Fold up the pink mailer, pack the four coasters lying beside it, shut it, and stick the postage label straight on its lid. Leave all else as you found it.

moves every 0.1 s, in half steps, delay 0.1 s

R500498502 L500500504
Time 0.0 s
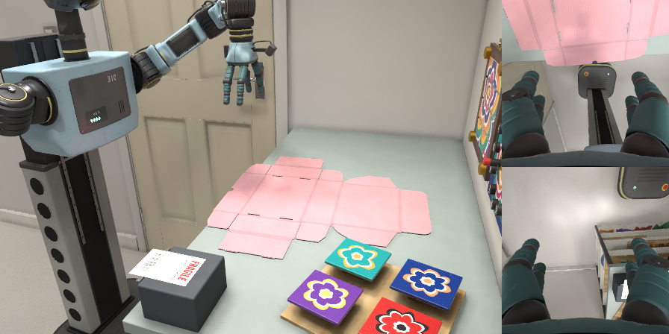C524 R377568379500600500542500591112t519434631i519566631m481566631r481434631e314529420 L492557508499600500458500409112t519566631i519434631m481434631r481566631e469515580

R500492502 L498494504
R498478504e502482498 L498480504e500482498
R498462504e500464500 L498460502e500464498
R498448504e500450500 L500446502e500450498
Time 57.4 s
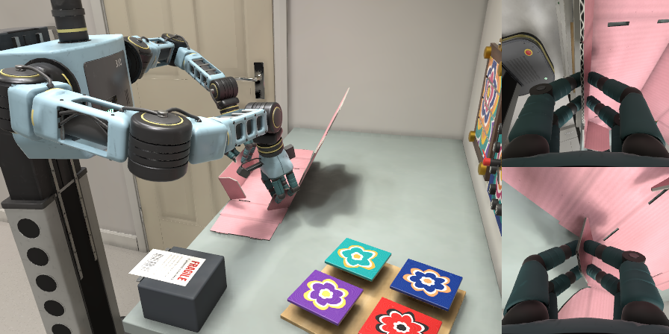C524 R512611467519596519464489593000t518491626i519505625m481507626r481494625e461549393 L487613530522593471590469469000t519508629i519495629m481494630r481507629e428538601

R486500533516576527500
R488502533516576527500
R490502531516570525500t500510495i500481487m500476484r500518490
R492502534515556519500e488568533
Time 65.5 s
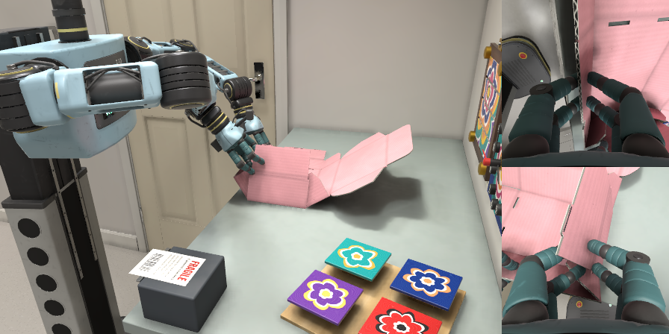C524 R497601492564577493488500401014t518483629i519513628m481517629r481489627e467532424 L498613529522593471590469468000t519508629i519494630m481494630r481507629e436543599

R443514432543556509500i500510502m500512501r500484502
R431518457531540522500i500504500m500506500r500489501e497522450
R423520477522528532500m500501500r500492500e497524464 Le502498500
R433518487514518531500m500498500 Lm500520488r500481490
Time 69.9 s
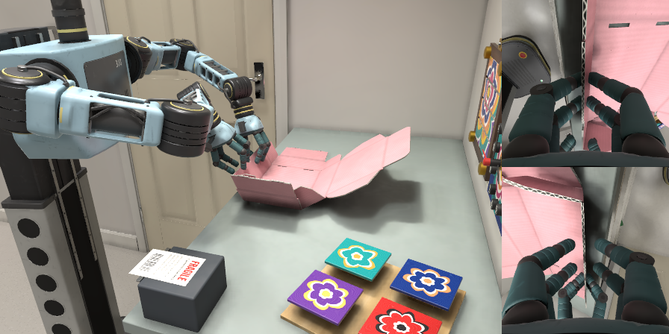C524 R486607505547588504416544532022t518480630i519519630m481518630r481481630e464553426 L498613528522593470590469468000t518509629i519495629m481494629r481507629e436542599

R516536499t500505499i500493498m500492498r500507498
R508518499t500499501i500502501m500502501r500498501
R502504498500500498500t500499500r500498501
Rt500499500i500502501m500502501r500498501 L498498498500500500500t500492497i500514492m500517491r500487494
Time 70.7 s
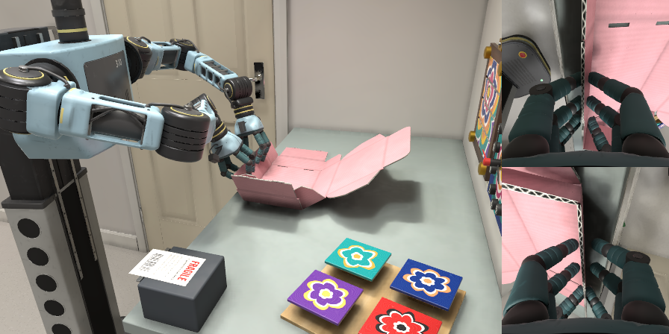C524 R489614505548588504416544532014t518485630i519515630m481514630r481485630e463556427 L498613528521593470590469468000t518510630i519494630m481493630r481508629e436542599

Rt500503500i500495499m500495499r500505499 Lt500502499i500499499m500499499r500502499
Rt500501501i500501501m500502501r500499501
Rt500504499i500493498m500493498r500507498
Rt500500501i500501501m500502501r500499501 Lt500503500i500497500m500497500r500503500
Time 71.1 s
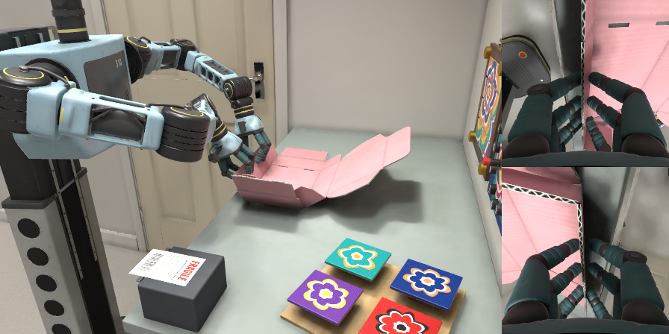C524 R489614505548588504416544532008t518487631i519512630m481511630r481488630e463556427 L498613528521593470590469468003t518512629i519492629m481491630r481510629e436542599

Rt500503499i500496499m500495499r500505499 Lt500502500
Rt500507496i500490495m500489495r500511495
Rt500513494i500482491m500482491r500518491 Lt500501501i500495501m500496501r500502501
Rt500512494i500483491m500482490r500519490 Lt500505501i500491501m500493501r500506501
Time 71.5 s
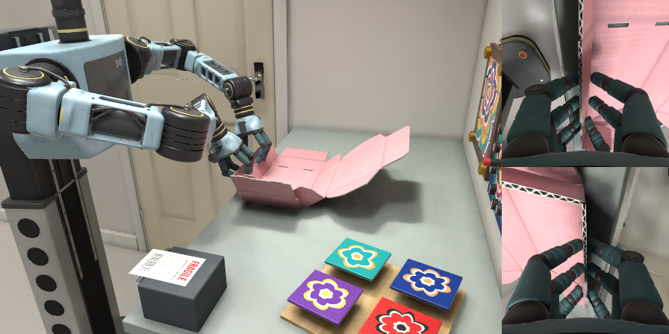C524 R489614505548588504416544532000t518491629i519507629m481507629r481492629e463556427 L498613528521593470590469468008t518514629i519490629m481488630r481512629e436542599

Ri500483491m500481490r500519489 Lt500506501i500491501m500492501r500507501
Rt500511495 Lt500505501r500506501
Lt500503501i500496501r500504501
L496496500t500503501i500496501m500496500r500504501
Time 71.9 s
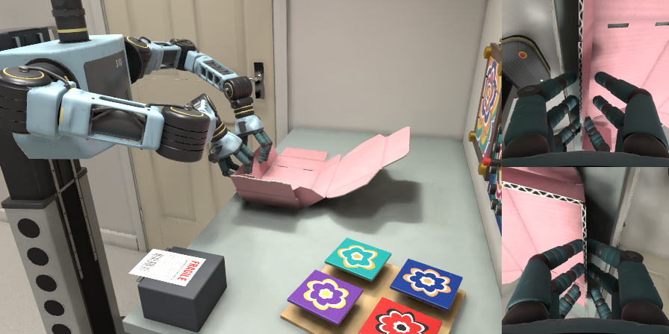C524 R489614505548588504416544532000t518492629i519506628m481506629r481493629e463556427 L498613528521593470590469468022t518519630i519481631m481481631r481519630e436542599

L491482507497502492500
L485464515495502486500t500504500i500496500m500496500r500504500
L480452523491504479500r500503500
L480448525491504479500
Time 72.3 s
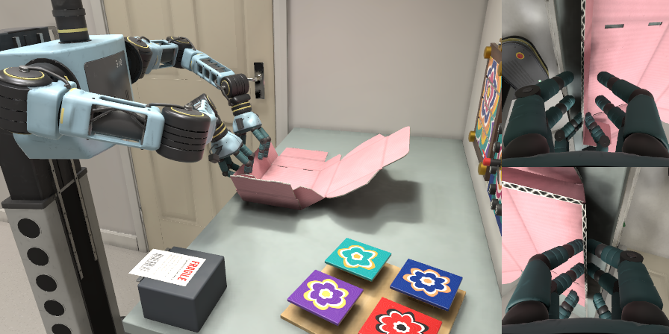C524 R489614505548588504416544532000t518492629i519506628m481506629r481493629e463556427 L497610530526591469588464468030t518523631i519477631m481477631r481523631e433541600

L485462517493504483500
hold
hold
hold
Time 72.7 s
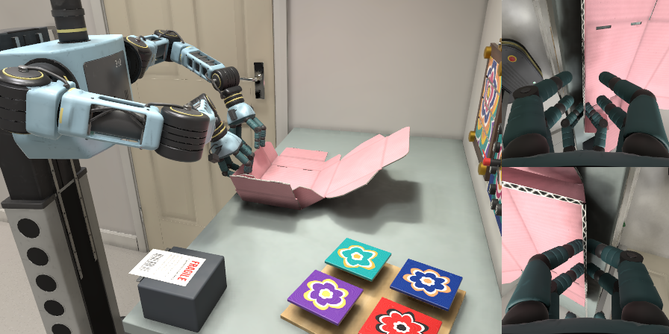C524 R489614505548588504416544532000t518492629i519506628m481506629r481493629e463556427 L495604533533588465584456468032t518524631i519476631m481476631r481524631e424535603

hold
hold
R485498483502498504500 L501492510509498511500
R470496468503498510500 L504486522518498523500i500499500r500501500
R461494455505496514500 L508480529524496532500
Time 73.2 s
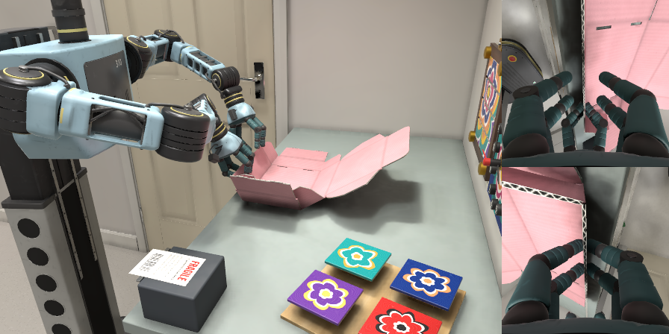C524 R489614504548588504416544532000t518492629i519506628m481506629r481493629e463556426 L495604533532588466584457467032t518524631i519476631m481476631r481524631e424535603

R459492453505496514500 L508478531526496536500t500501500m500499500
R459492451505496514500 L506478530526496536500
R459494455505496514500e500496448 L506476532526496536500r500501500
R466498464503498512500 L506476532526496536500
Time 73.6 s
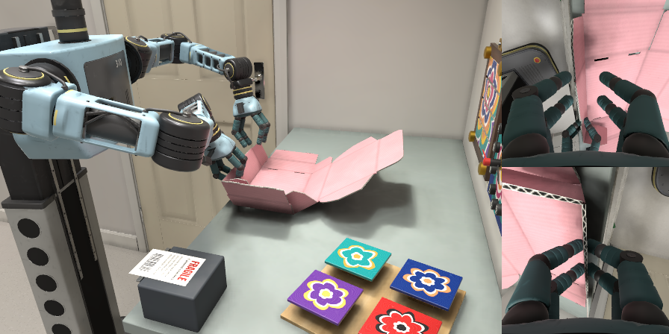C524 R482613497541591508412536531000t518492629i519506628m481507629r481493629e464556417 L496601539515597478591478465034t518525631i519475631m481475631r481525631e431538601

R478502476 L506478530526498534500
L503484520518498525500
R494502494500500502500
Rm500480488r500518490
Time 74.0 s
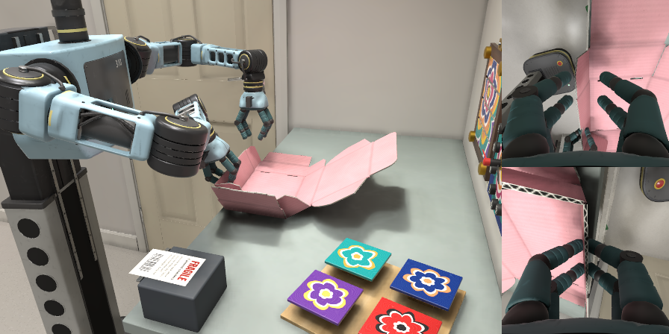C524 R478613493536593510410531530000t518492629i519506628m481507629r481493629e464556411 L497598544496600491594501465034t518525631i519475631m481475631r481525631e440541597

L498498500
hold
hold
L494526498500500498500t500498499i500504499m500503499r500496499
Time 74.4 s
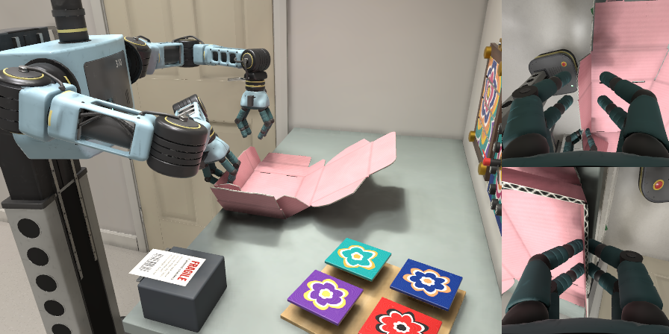C524 R478613492535593510410531530000t518492629i519506628m481507629r481493629e464556411 L497597545494600493594503465034t518525631i519475631m481475631r481525631e441541597

L490552495500500496500t500494499i500510498m500509498r500490498
L486572495t500498500i500503500m500503500r500497500
L484574493498500494500t500494499i500509498m500509498r500491498
L486560495497502488500t500499501i500499501m500499501r500501501
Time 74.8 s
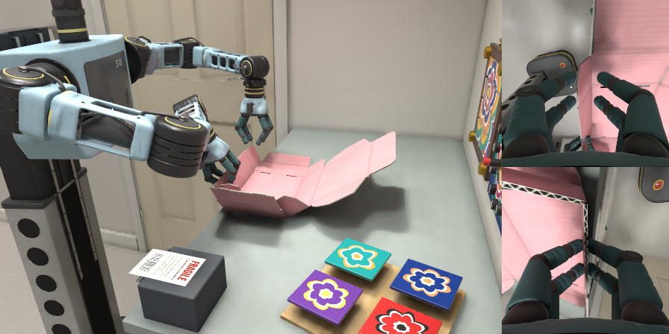C524 R478613492535593510410531530000t518492629i519506628m481507629r481493629e464556411 L496604545495600493594502465024t518522630i519481630m481480630r481520630e440542597

L488538495497504484500t500496499i500506499m500505499r500494499
L490518497496508478500t500498501i500502501m500501501r500499501
L492506497496510476500t500496501m500502501r500497501
L496500498496516474500t500497501i500502501m500502501r500498501
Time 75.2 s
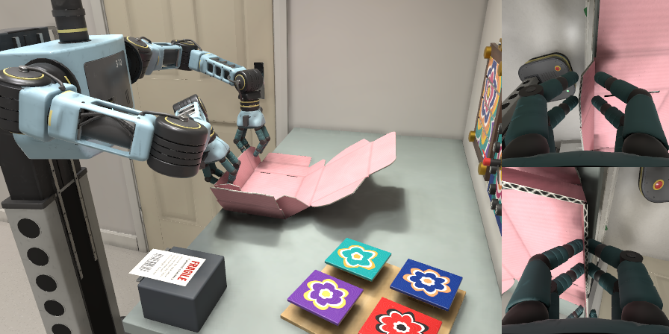C524 R478613492535593510410531530000t518492629i519506628m481507629r481493629e464556411 L495612544503600491593494464017t518518630i519485630m481483630r481516630e437542598

L498496496500524472500t500495500i500502501m500503501r500497501
L505494492506544468500t500498500i500501500m500501500r500499500
L509492487514562465500t500493498i500509497m500509497r500491497
L513490483519576461500t500497499i500504499m500504499r500496499
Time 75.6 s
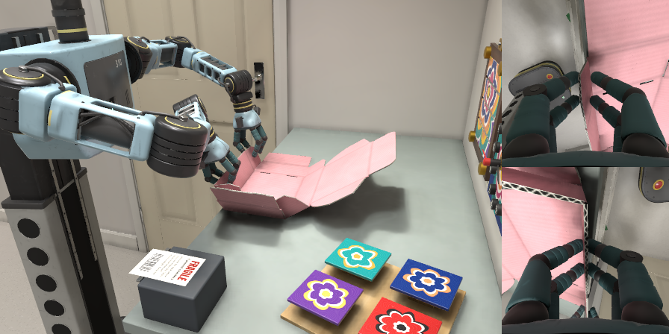C524 R478613492535593510410531530000t518492629i519506628m481507629r481493629e464556411 L495612543517598490585480451011t518514631i519486631m481485631r481514631e432540600

L515488481521582459500t500494497i500510496m500510496r500490496
L513488479525584464500t500502501i500499501m500498502r500501501
L510490475528584468500
L508490470532586472500i500498501
